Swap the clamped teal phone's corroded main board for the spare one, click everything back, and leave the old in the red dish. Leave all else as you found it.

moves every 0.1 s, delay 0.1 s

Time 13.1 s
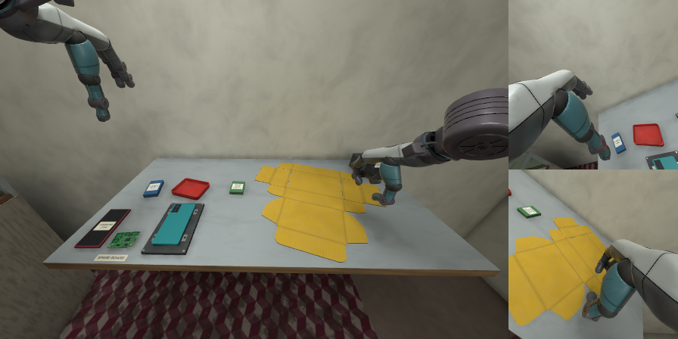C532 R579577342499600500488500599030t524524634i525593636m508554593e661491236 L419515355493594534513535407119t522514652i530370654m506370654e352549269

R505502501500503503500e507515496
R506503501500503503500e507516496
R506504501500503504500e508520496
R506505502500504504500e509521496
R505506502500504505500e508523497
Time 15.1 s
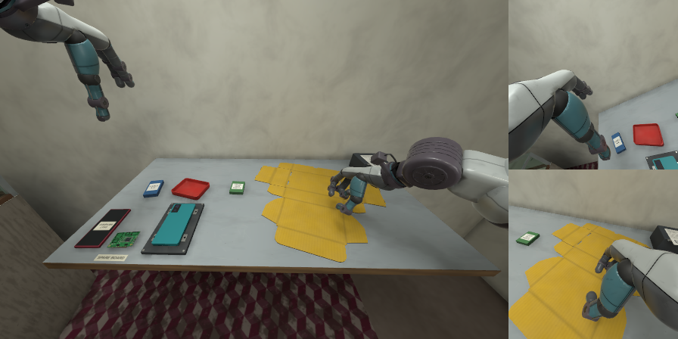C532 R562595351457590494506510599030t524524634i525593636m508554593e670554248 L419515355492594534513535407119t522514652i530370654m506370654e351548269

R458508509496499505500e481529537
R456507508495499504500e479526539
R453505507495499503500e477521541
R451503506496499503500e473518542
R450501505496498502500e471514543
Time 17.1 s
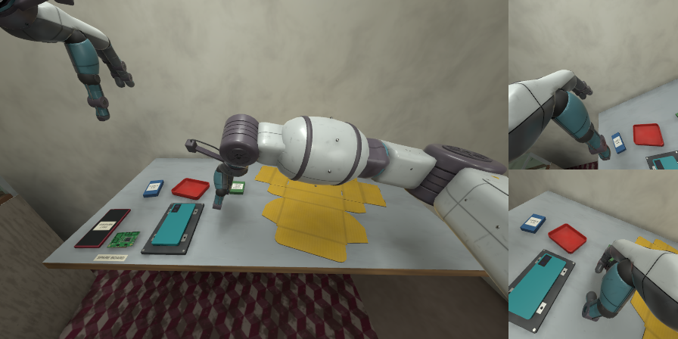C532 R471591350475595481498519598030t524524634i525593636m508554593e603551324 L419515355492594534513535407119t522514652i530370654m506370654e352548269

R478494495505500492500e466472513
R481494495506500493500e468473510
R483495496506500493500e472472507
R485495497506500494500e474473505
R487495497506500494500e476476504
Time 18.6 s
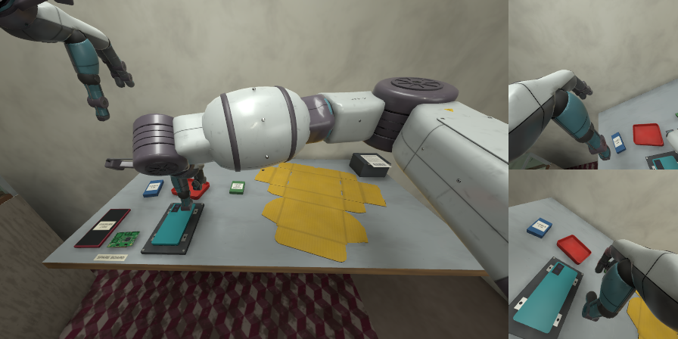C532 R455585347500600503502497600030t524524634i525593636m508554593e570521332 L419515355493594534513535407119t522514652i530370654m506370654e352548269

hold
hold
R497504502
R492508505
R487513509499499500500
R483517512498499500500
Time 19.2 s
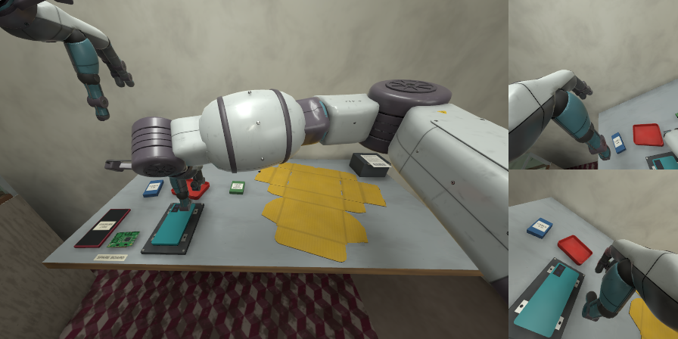C532 R453587349500600503502497600030t524524634i525593636m508554593e568522332 L419515355492594534513535407119t522514652i530370654m506370654e351548269

R478523515497500500500e478513503
R474527518496500500500e474515503
R475526517497500500500
R480522513498500501500
R489511508499500501500
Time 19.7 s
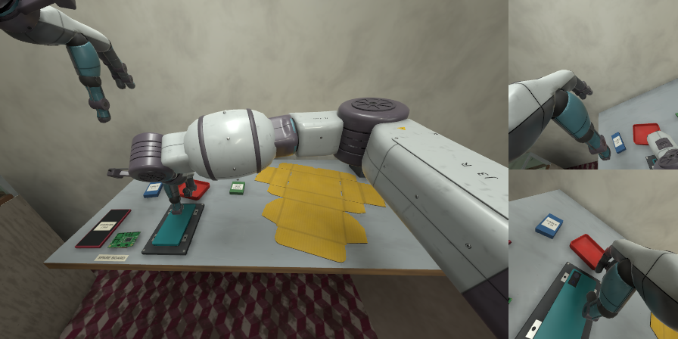C532 R442600357501600497502503600030t524524634i525593636m508555593e557530334 L419516355492594534513535407119t522514652i530370654m506370654e352548269

hold
R500500500
hold
R499501500
R492505500
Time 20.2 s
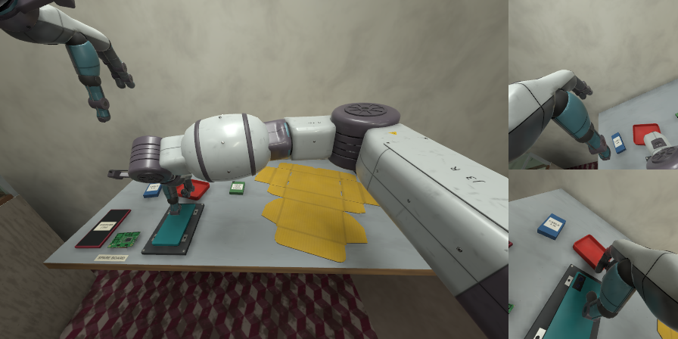C532 R440602358500600496502504600030t524524634i525593636m508555593e555532334 L419515355493594534513535407119t522514652i530370654m506370654e351548269

R485510500
R485514500
R490514500e488504500
R496511500e494502500
R499507500
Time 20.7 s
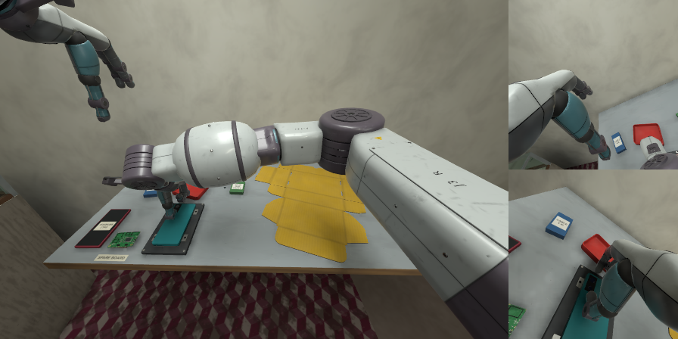C532 R434607358500600496502504600030t524524634i525593636m508555593e549535334 L419515355493594534513535407119t522514652i530370654m506370654e352548268

R501505500
hold
Rt500499501
R500504501
Rt500501500i500498499
R500503501t500504500i500495499
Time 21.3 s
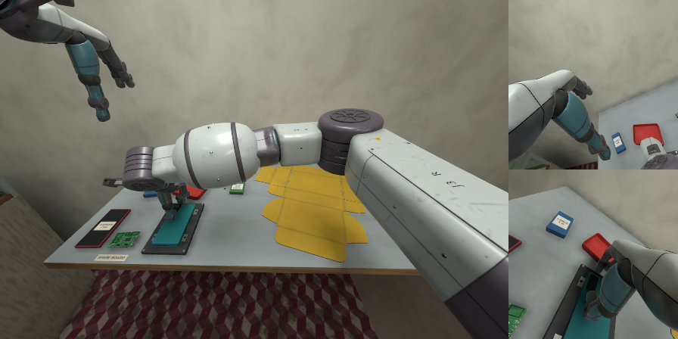C532 R434608358500600496502504600029t524524633i525593636m508555593e549535335 L419515355493594534513535407119t522514652i530370654m506370654e351548269

Rt501508500i501492499
R500502501t500511500i501490500
Rt501511501i501493500
Rt500498500i500499500
Rt501505497i501492496m500500498
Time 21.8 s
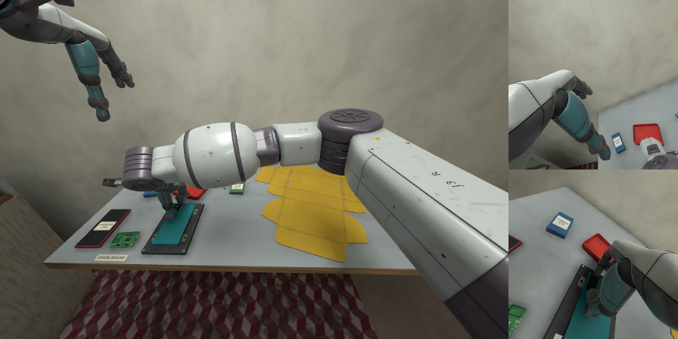C531 R434608358500600496502504600021t523529634i525586636m508555593e549535335 L419515355493594534513535407119t522514652i530370654m506370654e351548269

Rt502512495i503485493m500499496
Rt503520494i504480491
Rt502520494m500500496
Rt502521493i504478490m500500496
R500502501i503478490m500500496
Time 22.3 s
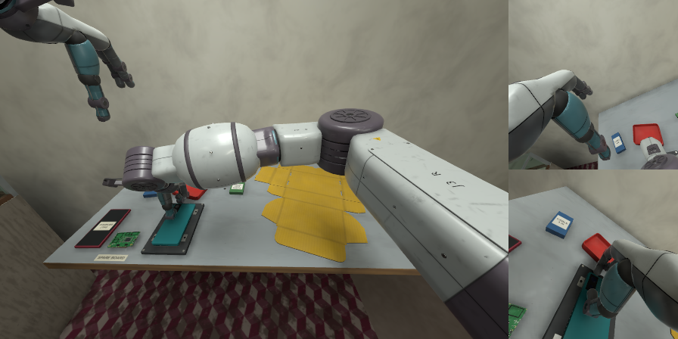C532 R434608358500600496502504600021t524528633i526585636m508554588e549535335 L419515355492594534513535407119t522514652i530370654m506370654e351548269

R500501501m500500496
R499499500501500500500
R500496500t502521492m501500496
R500494500
R500491500m500500496
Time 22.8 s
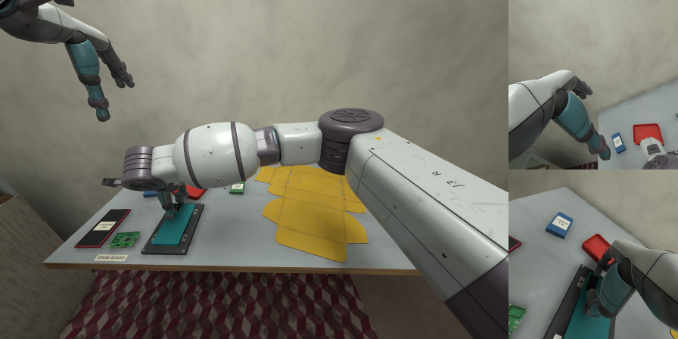C532 R434607358500600496502504600021t524529634i525585637m509554582e549535334 L419515355493594534513535407119t522514652i530370654m506370654e352548268

R500488500
R501487500m500501498
R501493500
R500496500
R499498500
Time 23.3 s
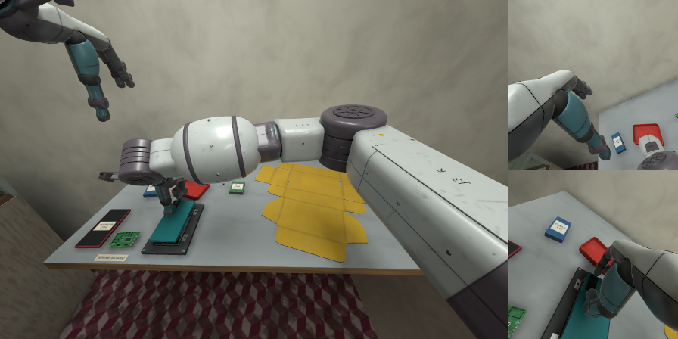C532 R434603358500600497502503600021t525528635i525585637m509555579e549533334 L419515355493594534513535407119t522514652i530370654m506370654e351548269

R500499500
hold
hold
R510500501t501520492i504480490m500501500
R523500502t501517493i504482491e523498501
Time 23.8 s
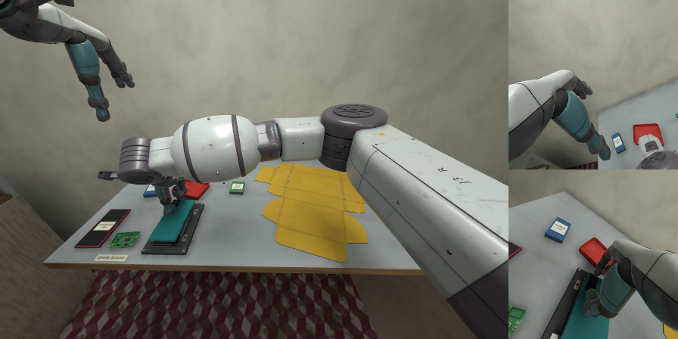C532 R435602358500600497502503600021t525528635i525585637m509555579e549533334 L419515355493594534513535407119t522514652i530370654m506370654e351548269

R537500503t500516494i503484492e536496500
R545500503t500514494i502485492e544495498
R551499503i501486493e550497496
R553500503t501513495e552499494
R553500504t500512495i502487494e551501492
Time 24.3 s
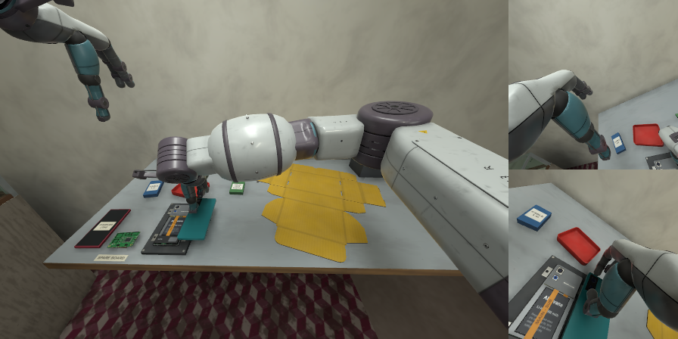C532 R456602359500600497502503600022t524528634i525585636m509556579e568531334 L419515355493594534513535407119t522514652i530370654m506370654e351548269

R552499504e551498489
R550503503e547501488
R545506503t500511495e544502487
R532515502i502488494e528508491
R517518502e515508495
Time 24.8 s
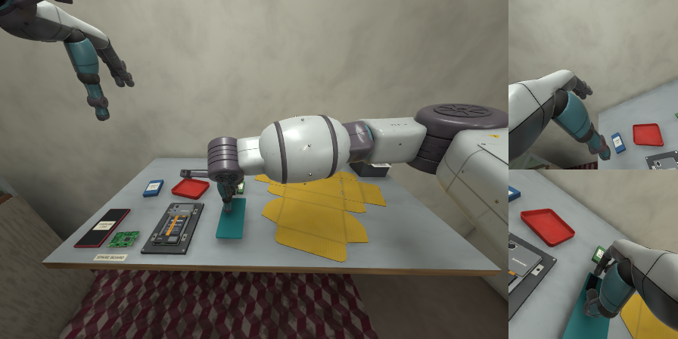C532 R481604361500600497502503600022t524528634i525585636m509556579e594532328 L419515355493594534513535407119t522514652i530370654m506370654e351548269

R506519500i502488495
R501514500
R500510500
R500506500
R500503500
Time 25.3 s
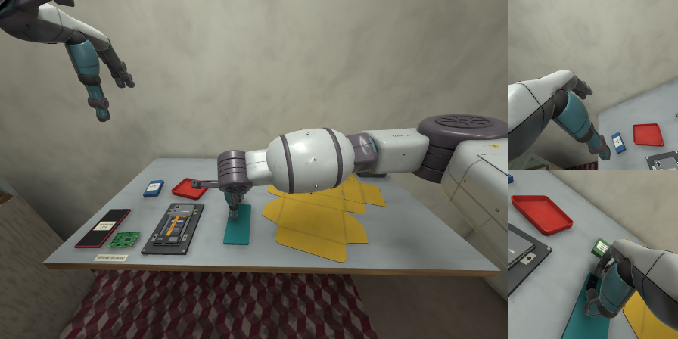C532 R484611361500600497502503600022t524529634i525585636m509556579e598536327 L419515355493594534513535407119t522514652i530370654m506370654e351548269

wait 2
Rt500505498i501493497
Rt501500500i500499500
Rt500499500i500501500
hold
Rt500498500i500502500
Rt500498500i500502500
Rt500494501i499505500m500500501
Rt500494500i499505499m500499506
Rt500494500i500503499m500498509
Rm500498509
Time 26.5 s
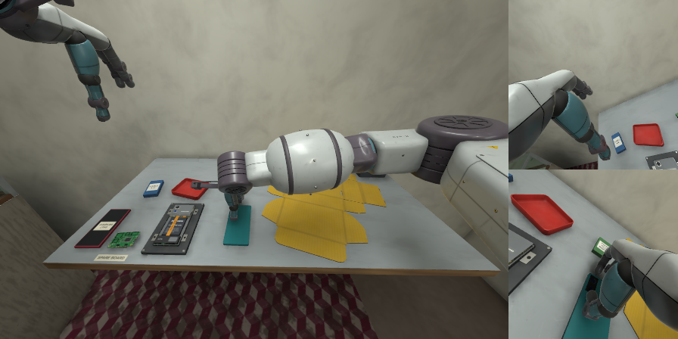C532 R484612361500600497502503600029t524524633i524591636m509556580e598537327 L419515355493594534513535407119t522514652i530370654m506370654e351548269

Rm499500507
Rt500500501m499501505
R500497500
R500490500t500501501m500500502
R494483499t500502500
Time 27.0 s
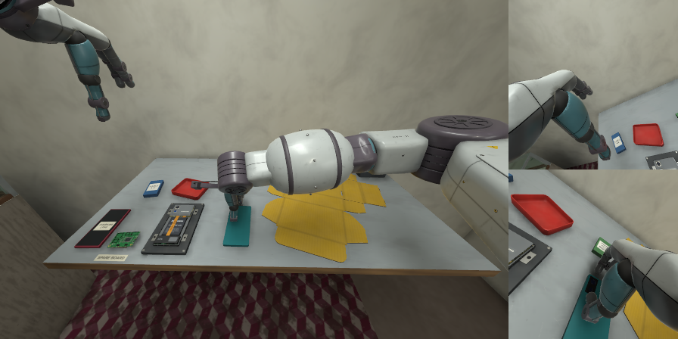C532 R484611361500600497502503600031t524521634i525591635m508555592e598536327 L419515355493594534513535407119t522514652i530370654m506370654e351548269

R485478498501500500500t500503499e486486504
R471481495502500500500t500503499e471488509
R456489493502500500500e458493512
R446498491502500500500e446499514
R443498492503500500500e442498512
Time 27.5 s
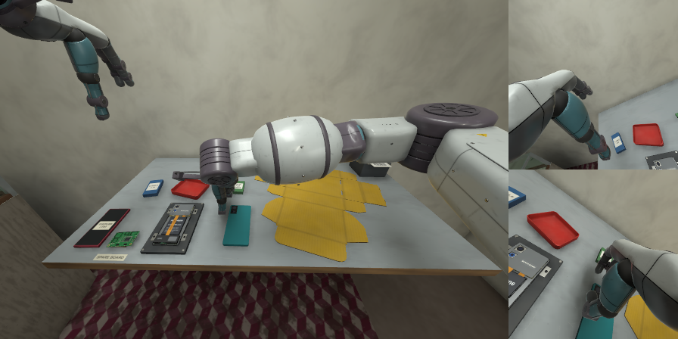C532 R473603359500600498502502600027t524525633i525591635m508554593e587532330 L419515355492594534513535407119t522514652i530370654m506370654e351548269

R449502490e447502509
R457498493502500500500e455498505
R471500494
R487500497
hold
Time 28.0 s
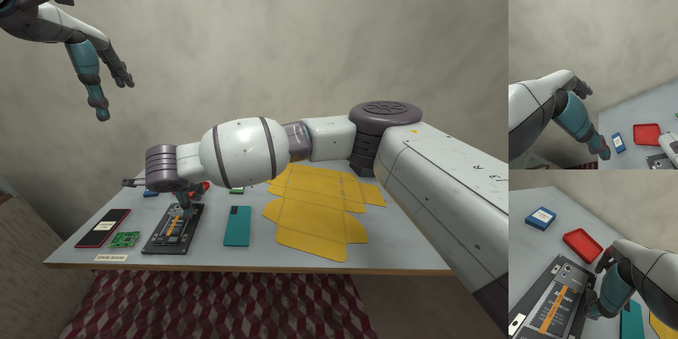C532 R449603355501600502502498600027t524525633i525591635m508554593e563531334 L419515355492594534513535407119t522514652i530370654m506370654e352548269

hold
hold
hold
R492504501t500498501i500501500
R485508501499500500500i500502501
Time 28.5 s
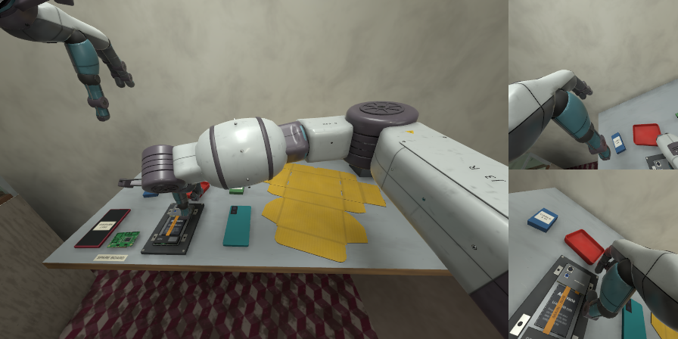C532 R448603355500600502502498600027t524525633i525591635m508554593e562532334 L419515355493594534513535407119t522514652i530370654m506370654e351548269

R486512501i499502501
R491512500499500500500t500499501
R497510500
R499507500
R500504500
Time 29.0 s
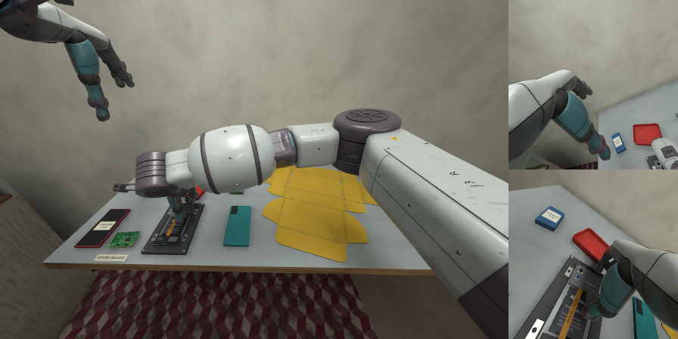C532 R443608355500600500502500600030t524523634i524593636m508554593e557535334 L419515355493594534513535407119t522514652i530370654m506370654e352548269

hold
hold
Rt500501499i500498498
Rt500505499i501495499
Rt500508499i501492499
Rt500504501i500499500
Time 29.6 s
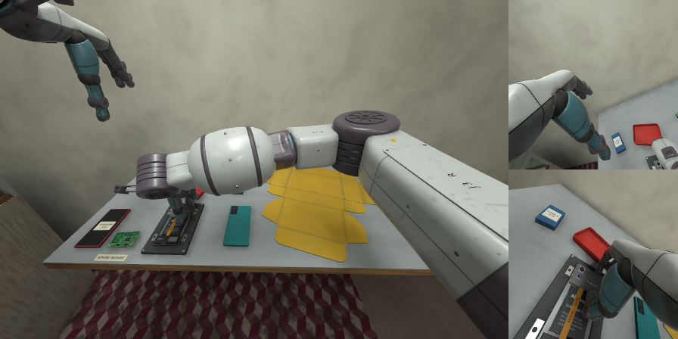C532 R443609355500600500502500600027t524525633i525590635m508554593e557536335 L419515355493594534513535407119t522514652i530370654m506370654e351548269

Rt500502500i500498499m500500499
Rm500500497
Rt501501499
R500501501m500500497
R500500501
R500498501
R500497501t500504499i500496499m500500499
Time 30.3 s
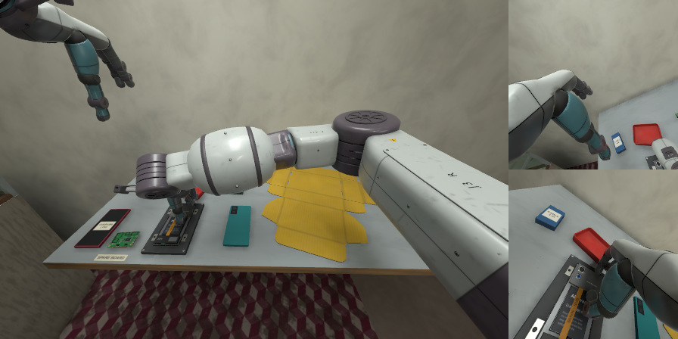C532 R443608356500600500502500600025t524526633i525589635m508554589e557536335 L419515355493594534513535407119t522514652i530370654m506370654e351548269

R500496500
R500494500e500494500
R500492500t500504499e501494500
R500491500i500496499e501495500
R500495499e501497500
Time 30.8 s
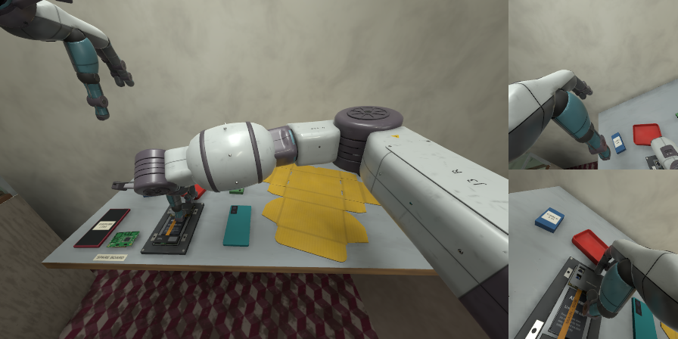C532 R443605355500600500502500600024t524527633i525588635m508554588e557534334 L419514355493594534513535407119t522514652i530370654m506370654e352548269

R500496500e499495499
R500495500
R500495500
R500498499
hold
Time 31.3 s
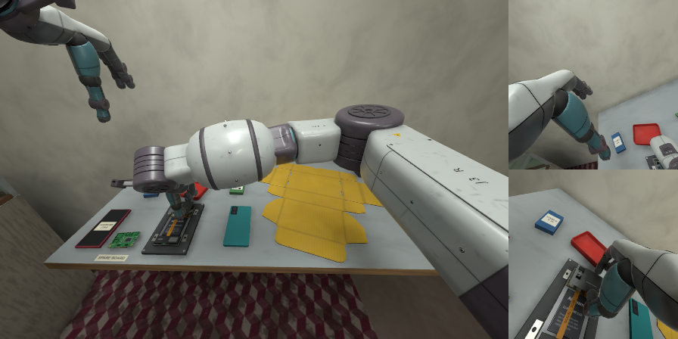C532 R443604356500600500502500600024t524527634i525588635m508554588e557533335 L419516355493594534513535407119t522514652i530370654m506370654e351548269

hold
hold
R511497501
R522495501
R536496502e538497498
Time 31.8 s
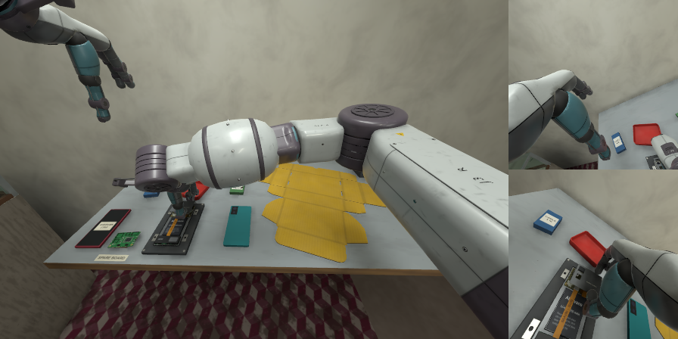C532 R446603356500600501502499600024t524527634i525588635m508554588e559533334 L419515355493594534513535407119t522514652i530370654m506370654e352548269

R545499502m500500499e545497496
R550502503e550497493
R548505503e548499491
R534513502
R520521501
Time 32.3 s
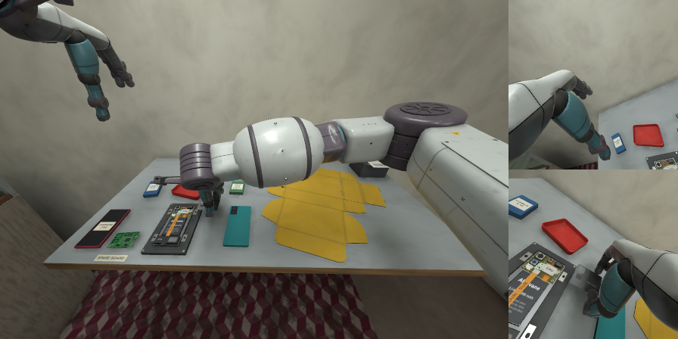C532 R468604357500600501502499600024t524527634i525588635m508554587e581531331 L419515355493594534513535407119t522514652i530370654m506370654e351548269

R507520501
R502516501m500500499
R500510500
R500507499
hold
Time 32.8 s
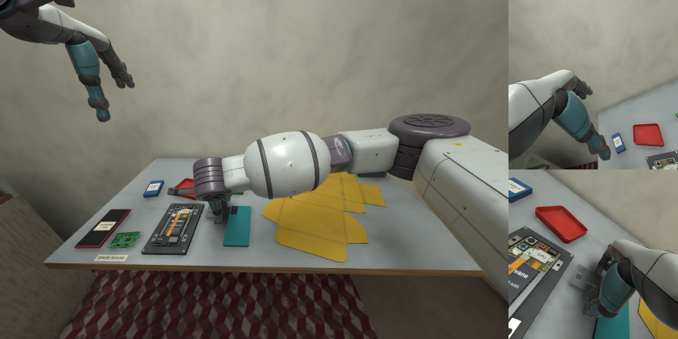C532 R472612357500600500502500600024t524527634i525588635m508554586e586537331 L419515355493594534513535407119t522514652i530370654m506370654e351548269

hold
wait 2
R500500500t500502500i500498500m500500502
Rt500498500i500502500m500500504
Rt500496501i500505501m500500506
Ri499505501m500500505
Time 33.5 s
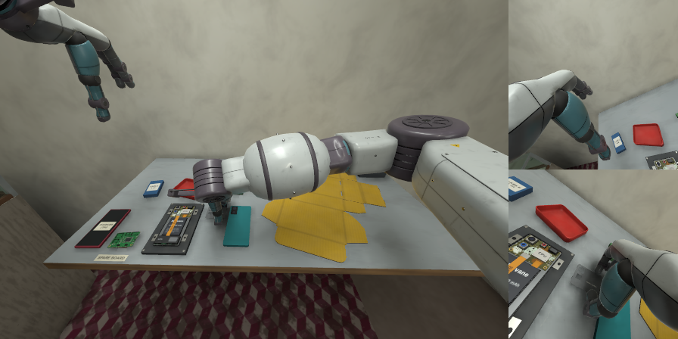C532 R472613357500600500502500600025t524526634i525589635m508554589e585537331 L419515355493594534513535407119t522514652i530370654m506370654e351548269

Rt500496501
R500499500t500498500
R500494500t500499500
R499488499t500501500e500491500
R496482496e498486500
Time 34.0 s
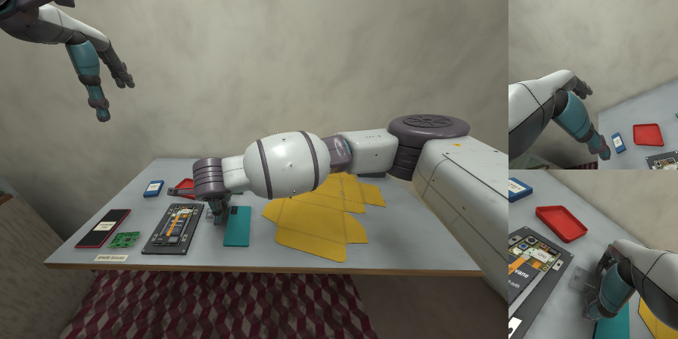C532 R472611357500600500502500600031t524522635i524593636m508554593e586537331 L419515355493594534513535407119t522514652i530370654m506370654e351548269

R492480490500501500500
R483482479501502500500
R475491468501502500500
R468496463501502499500e461497508
R467499462501503499500e455497507
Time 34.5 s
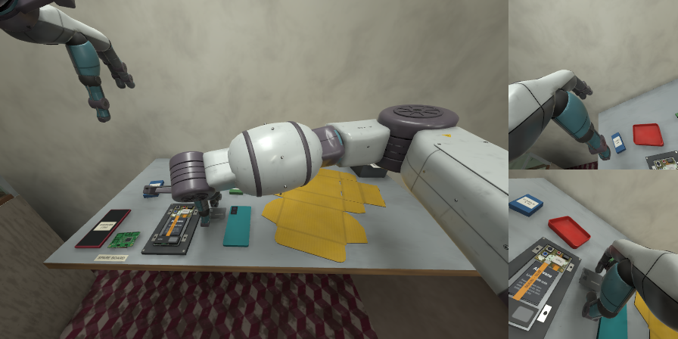C532 R464603347499600502505498600030t524524635i524593636m508554593e578533332 L419515355492594534513535407119t522514652i530370654m506370654e351548269

R468500462e455500505
R469499463500502500500e457501503
R474500468500502500500e460500501
R480500475e469501500
R489500487
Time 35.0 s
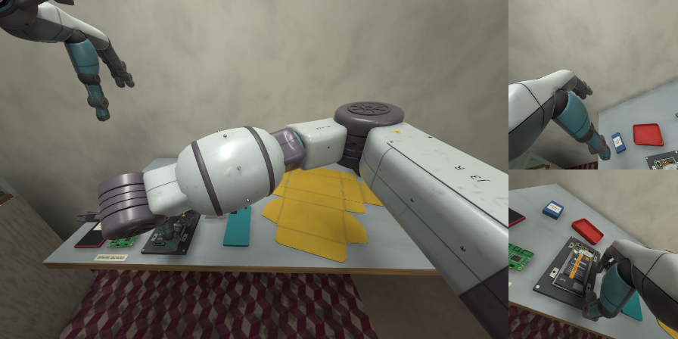C532 R448603329500600503509497600030t524524635i524593636m508554593e556532334 L419515355492594534513535407119t522514652i530370654m506370654e352548269

hold
R500500500
hold
Rt500501499i500498499
R498502500t500505499i501495499
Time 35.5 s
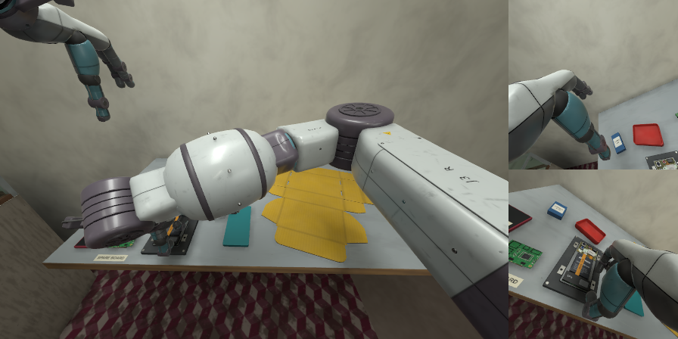C532 R446603327500600503509497600030t524524635i524593636m508554593e552532334 L419515355492594534513535407119t522514652i530370654m506370654e351548269

R496503501t500508499i501492499
R494504501t500510499
R494504501500499500500t500501499i500497499m500500499
R495504500501497500500t500497500i500499500m500501500
R495504501501497500500t500499500i500496500m500500501
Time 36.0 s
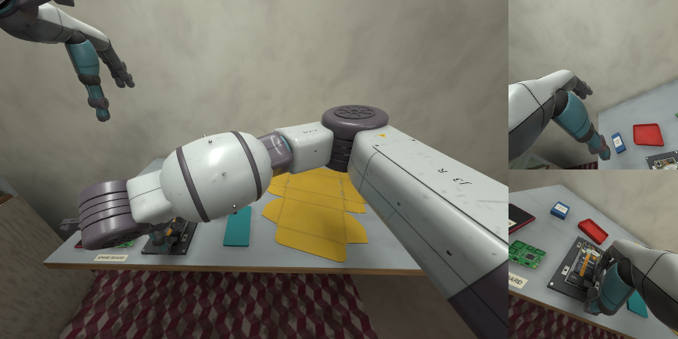C532 R444604327500600503508497600018t524531633i525585635m508554593e550533334 L419515355493594534513535407119t522514652i530370654m506370654e352548269

R496505501500497500500t500502500m500500501
R497506500500497500500t500504500
R498506500t500501500i500499500m500500499
R498506500500498500500t500504499i500496499m500500497
R499507500t500502500i500500501m500500499
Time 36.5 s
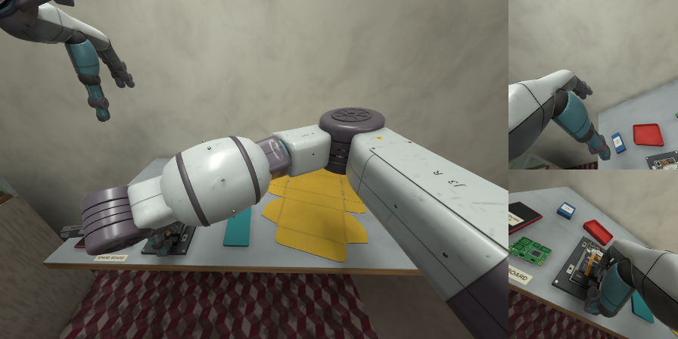C532 R442607327500600503503497600015t524532633i526582635m508554593e549535334 L419515355493594534513535407119t522514652i530370654m506370654e351548269

R500506500t500501500i500499500
Rt500501500i500502500m500500502
Rm500500501
R500502500
Ri499502501
Rt500501500i500500501
Rt500504500i500497501
R500502500500500500500
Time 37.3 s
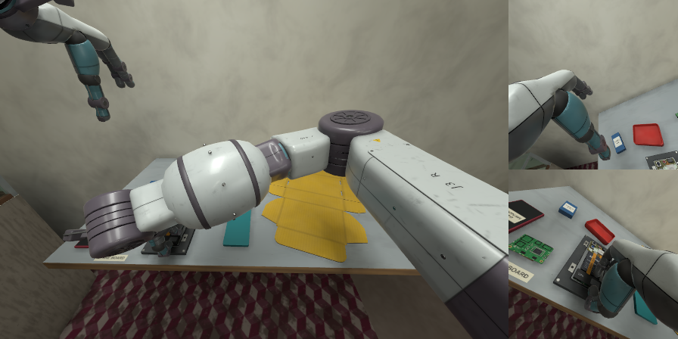C532 R442609327500600503502497600012t524535633i526581634m508554593e549536335 L419515355493594534513535407119t522514652i530370654m506370654e351548269

R500502500t500504500i500496501
Rt500498500i500496501
Rt500498500i500496501
Ri500496501
Ri500500501
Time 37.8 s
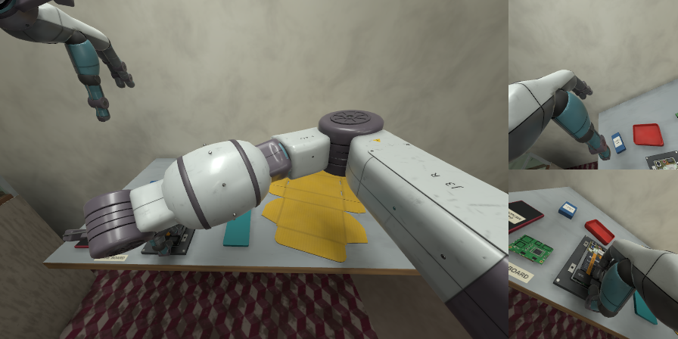C532 R442609327500600504502496600009t524536633i526576635m508554593e549536335 L419515355493594534513535407119t522514652i530370654m506370654e351548269

Rt501506498i501496498m500500498
Rt501511496i502491495m500499496
Rt502515494i503487493
Rm500500496
Rt501516494i502485493m500500496
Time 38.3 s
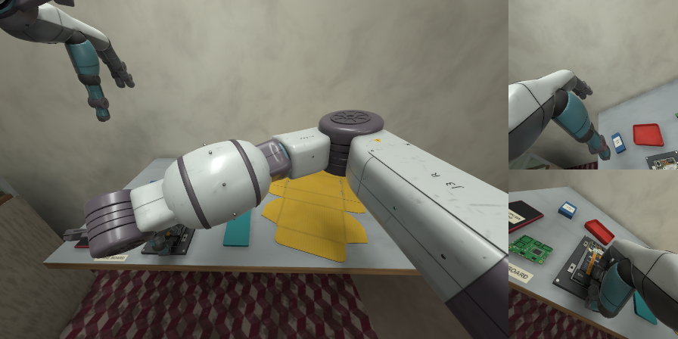C532 R442609327500600504502496600007t525537633i528575635m508553589e549536335 L419515355492594534513535407119t522514652i530370654m506370654e351548269

R499502500m500500496
R499501500m500500496
R500501500
R500500500m500500496
hold
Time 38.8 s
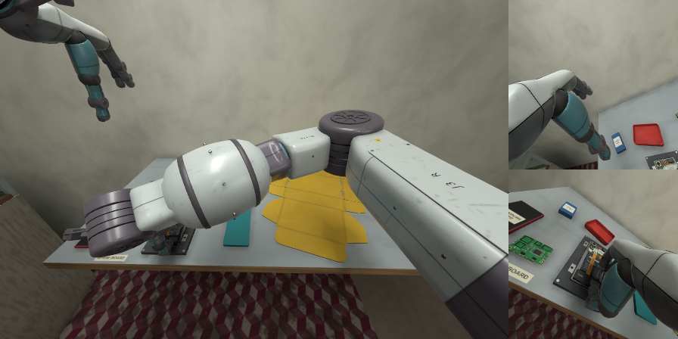C532 R442608327500600503502497600007t524537634i526575636m508554583e549536334 L419515355493594534513535407119t522514652i530370654m506370654e351548269

R500499500m500500497
R500498500i503485492m500501498
R500497500
R500496500m500502498e500494500
R500495500
R500494500
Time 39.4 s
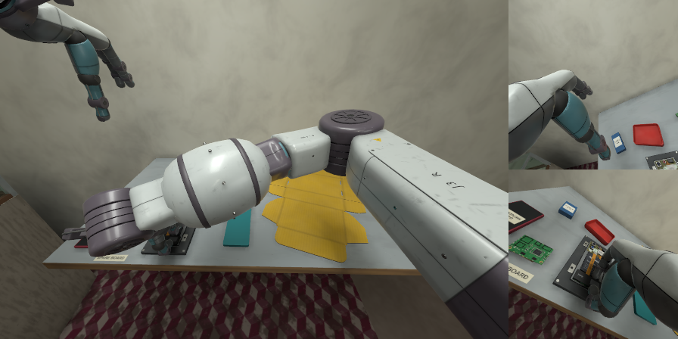C532 R442608327500600503502497600008t524537634i527575636m508555579e549535334 L419515355493594534513535407119t522514652i530370654m506370654e352548269

R501494499
R501495500
R500495500
hold
hold
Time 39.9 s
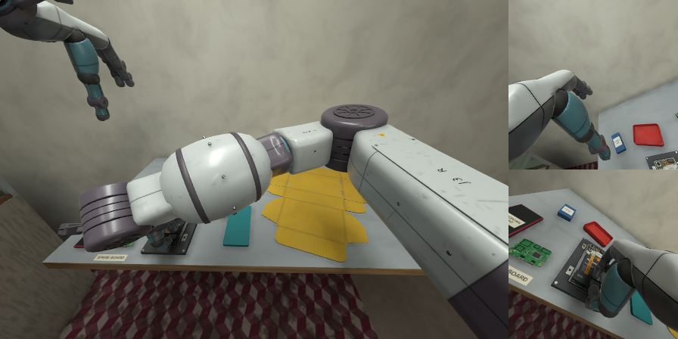C532 R442605327500600504502496600008t524537634i527575636m508556578e550533334 L419515355493594534513535407119t522514652i530370654m506370654e352548269

R500500500
hold
R501499501t502514493i502486492
R509494503t502512494i502488494
R519490505t502511494i502489494
R533492510t502510495i502490495e536492499
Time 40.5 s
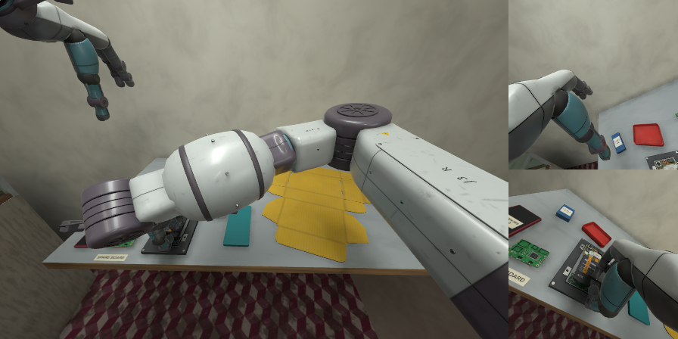C532 R445603328500600504502496600008t524537634i526575636m508556578e551533334 L419515355493594534513535407119t522514652i530370654m506370654e352548269

R544497514t501509495i502491495e549495498
R551501516t501509496i502492496e555498495
R549505515e553500493
R537511512t501508496
R523519507
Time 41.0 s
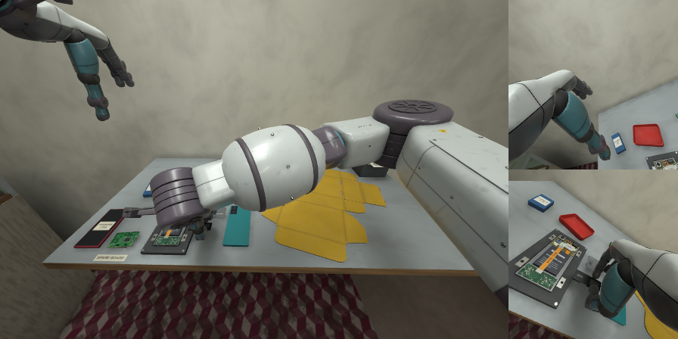C532 R467603335500600504502496600008t524537634i527575636m508556578e575531332 L419515355493594534513535407119t522514652i530370654m506370654e351548269

R510520503i501493496
R503516502
R500512500t501508497
R499507500e498501501
hold
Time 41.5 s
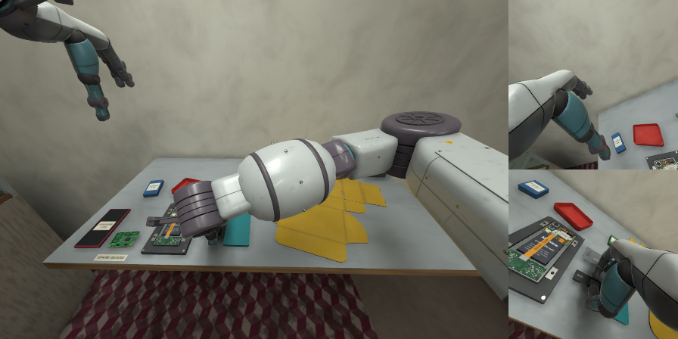C532 R471611336500600503502497600009t524537633i527575636m508556578e582536331 L419515355493594534513535407119t522514652i530370654m506370654e352548269

R500501500
hold
hold
Rt500504498i500497498
Rt500500499i500499500
Rt500499500i500501500
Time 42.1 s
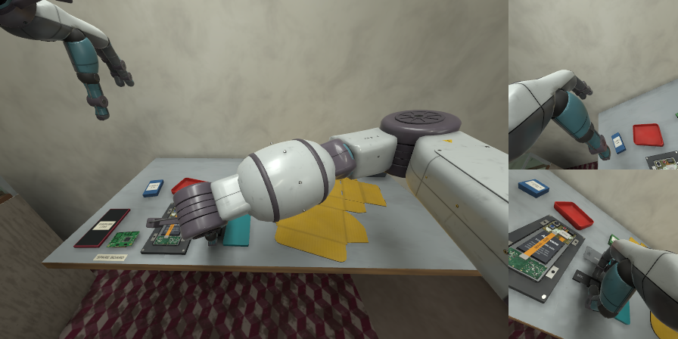C532 R471611336500600503502497600009t524537633i527575635m508556578e582535331 L419514355493594534513535407119t522514652i530370654m506370654e352548269

hold
Rt500498501i500502500
Rt500497500i499505500m500499505
Ri499506500m500499507
Rt500500499m500500507
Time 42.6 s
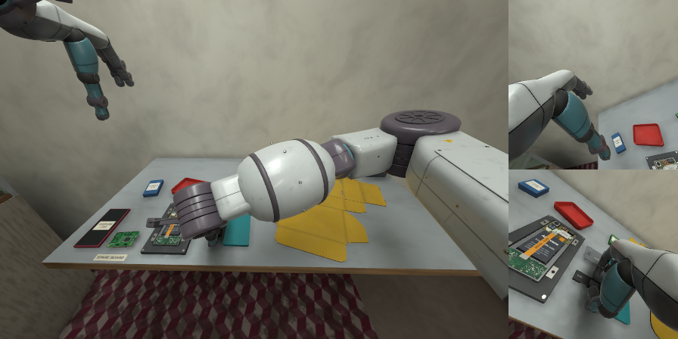C532 R471611336500600503502497600013t524534634i527578636m508555581e582535331 L419514355493594534513535407119t522514652i530370654m506370654e352548269

Rt500501500m500500508
Rm500500507
R500497500500499500500m500499506
R499491500500497500500
R498487500500492500500
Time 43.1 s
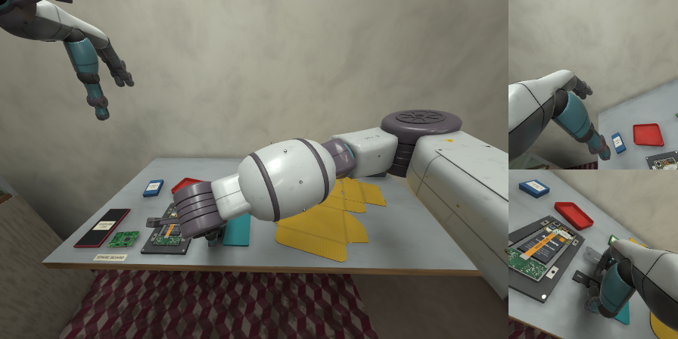C532 R471611336500600503501497600014t524534633i526582636m508555592e582535331 L419514355493594534513535407119t522514652i530370654m506370654e352548269

R497485500500487500500m500500501
R495486500500483500500e515488495
R492488500500482500500e512488495
R488491500500481500500e509491496
R486494500499481501500
